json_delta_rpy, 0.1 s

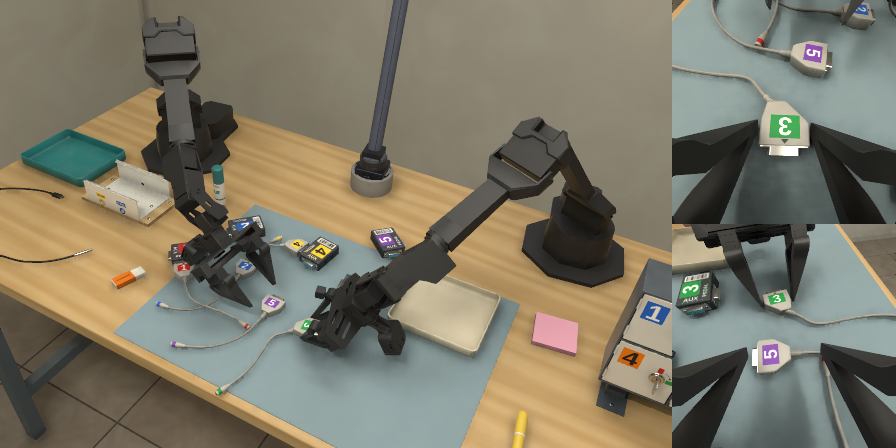R 468 -67 50, 14 69 -71, 98 -21 -1, 66. L 482 44 12, 0 -63 -78, -100 -1 1, 47. Camera 1156 304 828, -74 -25 -62, -35 94 4

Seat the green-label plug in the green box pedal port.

{"right": {"position": {"x": 3.4, "y": 4.2, "z": 0.6}, "rotation": {"roll": -0.7, "pitch": 0.1, "yaw": 3.3}}, "left": {"position": {"x": 0.6, "y": -0.3, "z": -0.1}, "rotation": {"roll": -0.1, "pitch": -0.2, "yaw": 0.0}, "grip": 0.82}}
